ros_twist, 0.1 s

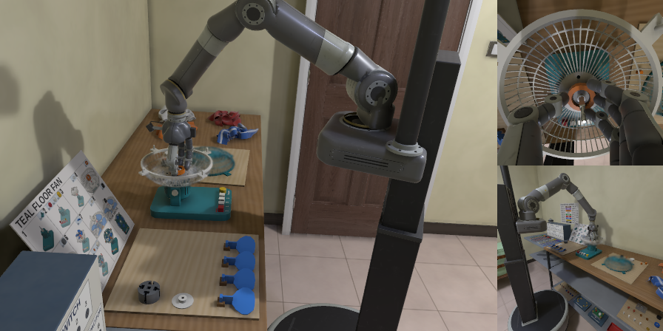R 656 64 160, 3 -4 -100, 24 -97 4, 44, tips 0 -32 175, 30 20 176, 0 35 179, -30 18 176. Base. Camera -50 1240 805, 32 -85 -42, -93 -37 6

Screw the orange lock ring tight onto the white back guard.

twist: {linear: {x: 0.005, y: 0.004, z: -0.001}, angular: {x: 0.03, y: 0.01, z: -2.15}}
gripper: {position: 0.029}
thumb: {thumb_x: 0.000, thumb_y: 0.000, thumb_z: 0.000}
index: {index_x: 0.000, index_y: 0.000, index_z: 0.000}
middle: {middle_x: 0.000, middle_y: 0.000, middle_z: 0.000}
ring: {ring_x: 0.000, ring_y: 0.000, ring_z: 0.000}
cmd_vel: {linear: {x: 0.000, y: 0.000}, angular: {z: 0.00}}
